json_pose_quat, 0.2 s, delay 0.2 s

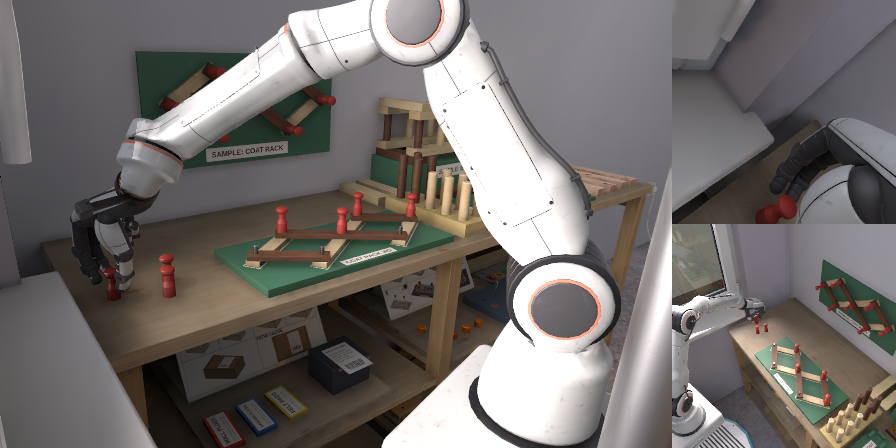R 738 220 44, 10 -10 -99, 99 12 9, 34, tips 21 39 177, 34 94 178, 9 94 178, -14 57 94, -31 56 84. Base. Camera -72 601 444, 59 -74 -34, -77 -63 3
{"arm": {"position": [0.738, 0.220, 0.044], "rotation": [0.069, 0.662, 0.747, -0.004], "gripper": 0.034, "thumb": [0.021, 0.039, 0.177], "index": [0.034, 0.094, 0.178], "middle": [0.009, 0.094, 0.178], "ring": [-0.014, 0.057, 0.094], "little": [-0.031, 0.056, 0.084]}, "base": [0.000, 0.000, 0.000]}

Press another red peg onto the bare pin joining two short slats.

{"arm": {"position": [0.738, 0.220, 0.043], "gripper": 0.024, "thumb": [0.022, 0.044, 0.177], "index": [0.034, 0.088, 0.178], "middle": [0.009, 0.089, 0.178], "little": [-0.030, 0.056, 0.083]}}
